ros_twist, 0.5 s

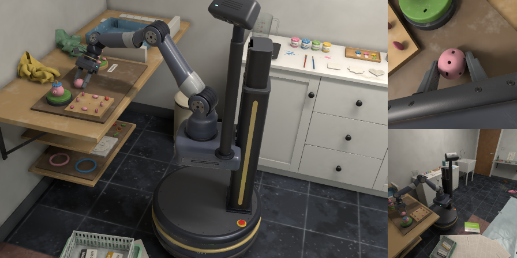R 660 -73 33, 31 53 -79, 86 -51 0, 47. Base. Camera -21 1722 1095, 6 -82 -57, -99 -10 5

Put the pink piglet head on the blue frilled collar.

twist: {linear: {x: 0.001, y: 0.004, z: 0.038}, angular: {x: -0.01, y: 0.01, z: -0.01}}
gripper: {position: 0.041}
cmd_vel: {linear: {x: 0.000, y: 0.000}, angular: {z: 0.000}}
